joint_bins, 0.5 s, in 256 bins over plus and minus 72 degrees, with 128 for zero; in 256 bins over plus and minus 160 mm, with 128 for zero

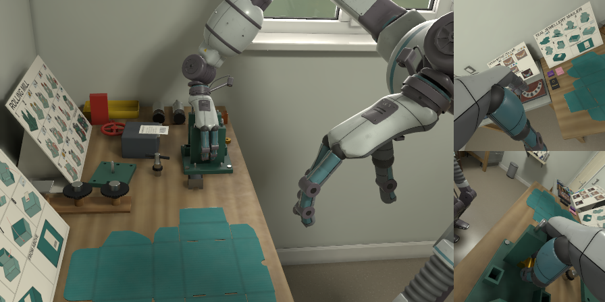R joints -7 126 -20 98 5 49 52, 520 -553 54, 0 2 -100, 22 97 2, 28, tips 21 34 153, 34 82 154, 9 83 154. L joints 8 128 36 134 89 -58 72, 564 209 372, 0 0 -100, -100 0 0, 119, tips 21 13 152, 30 -130 154, 6 -130 154. Torso joints 462. Base. Camera 952 702 758, -33 -82 -47, -94 34 5

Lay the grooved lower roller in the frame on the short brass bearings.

128 128 128 128 128 128 128 74 128 127 128 128 129 128 128 129 128 128 128 128 128 128 128 128 255 128 128 128 128 128 128 128 128 128 128 128 128 128
